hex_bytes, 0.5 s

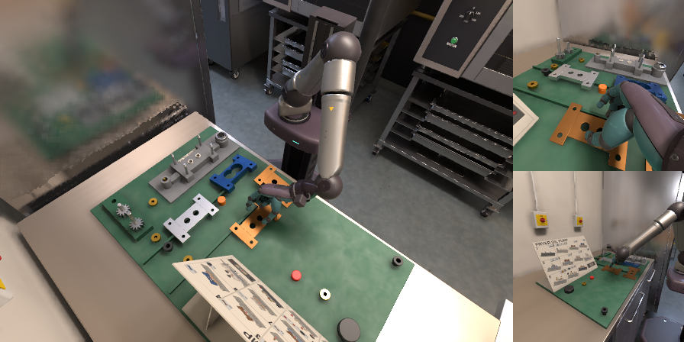R 20 749 407, -45 83 -34, -76 -16 63, 31, tips 15 15 125, 15 78 125, 6 44 75, -10 40 67, -21 39 60. Base. Camera 817, 2 79 61, 100 -2 0

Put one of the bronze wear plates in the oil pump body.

7BC7E886C806811809AE5800800800800800800800800800800800800800800800800800800
